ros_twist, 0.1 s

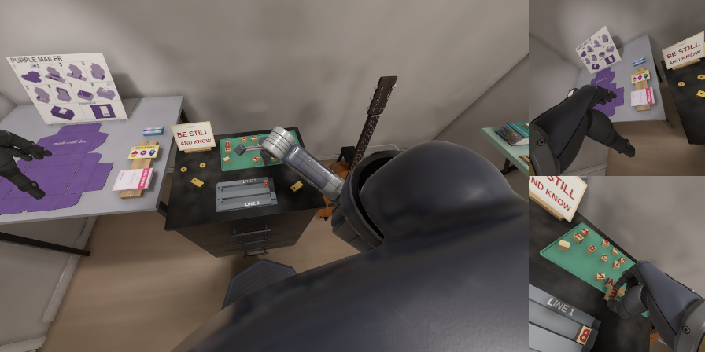R 461 -257 903, 1 0 -100, 93 -37 1, 10, tips 15 29 124, 15 65 125, 7 44 67, -10 41 59, -21 40 54. L 511 264 1141, 0 0 -100, -100 0 0, 96, tips 15 12 123, 21 -106 124, 4 -106 125, -13 -107 122, -28 -104 102. Base. Head -31 57. Camera 93 -35 1447, 47 -28 -84, -51 -86 0

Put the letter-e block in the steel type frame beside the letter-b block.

right_twist: {linear: {x: -0.132, y: 0.132, z: -0.006}, angular: {x: 0.06, y: -0.01, z: 0.01}}
right_gripper: {position: 0.000}
right_thumb: {thumb_x: 0.000, thumb_y: 0.000, thumb_z: 0.000}
right_index: {index_x: 0.000, index_y: 0.000, index_z: 0.000}
right_middle: {middle_x: 0.000, middle_y: 0.000, middle_z: 0.000}
right_ring: {ring_x: 0.000, ring_y: 0.000, ring_z: 0.000}
right_little: {little_x: 0.000, little_y: 0.000, little_z: 0.000}
left_twist: {linear: {x: 0.000, y: 0.000, z: 0.000}, angular: {x: 0.00, y: 0.00, z: 0.00}}
left_gripper: {position: 0.096}
left_thumb: {thumb_x: 0.000, thumb_y: 0.000, thumb_z: 0.000}
left_index: {index_x: 0.000, index_y: 0.000, index_z: 0.000}
left_middle: {middle_x: 0.000, middle_y: 0.000, middle_z: 0.000}
left_ring: {ring_x: 0.000, ring_y: 0.000, ring_z: 0.000}
left_little: {little_x: 0.000, little_y: 0.000, little_z: 0.000}
cmd_vel: {linear: {x: 0.000, y: 0.000}, angular: {z: 0.00}}
head: {pan: 0.00, tilt: 0.00}
